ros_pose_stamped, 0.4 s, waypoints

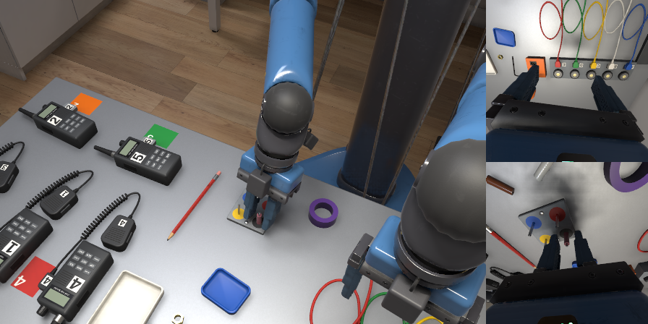R 465 -30 811, 28 0 -96, 0 100 0, 28. L 596 230 1026, 0 0 -100, 0 100 0, 94. Camera 862 214 1541, -51 -36 -78, -58 82 0
right_pose: {position: {x: 0.4647, y: -0.0296, z: 0.8113}, orientation: {x: 0.000, y: 0.990, z: 0.000, w: 0.139}}
right_gripper: {position: 0.0280}
left_pose: {position: {x: 0.5959, y: 0.2299, z: 1.0261}, orientation: {x: 0.000, y: 1.000, z: 0.000, w: 0.001}}
left_gripper: {position: 0.0940}

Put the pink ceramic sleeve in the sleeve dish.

right_pose: {position: {x: 0.4645, y: -0.0296, z: 0.8115}, orientation: {x: 0.000, y: 0.990, z: 0.001, w: 0.139}}
right_gripper: {position: 0.0086}
left_pose: {position: {x: 0.5958, y: 0.2299, z: 1.0254}, orientation: {x: 0.000, y: 1.000, z: 0.000, w: 0.000}}
